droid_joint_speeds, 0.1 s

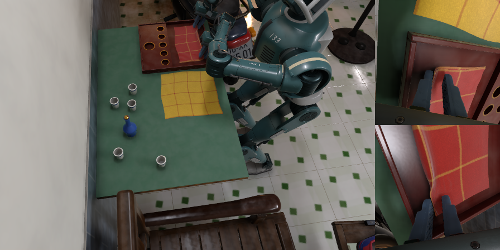R joints 117 109 -126 140 -118 69 -53, 330 -376 25, 43 0 -90, 90 0 43, 15. L joints 91 -18 -100 95 66 -91 25, 333 -163 28, 44 1 -90, 90 0 44, 16. Torso joints 292. Base. Camera 560 827 1067, -8 -51 -86, -99 14 1

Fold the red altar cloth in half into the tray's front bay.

[0.00, 0.00, 0.00, 0.00, 0.00, 0.00, 0.00, 0.86, 0.00, 0.00, 0.00, 0.00, 0.00, 0.00, 0.00, 0.85, 0.000, 0.000, 0.000, 0.00]
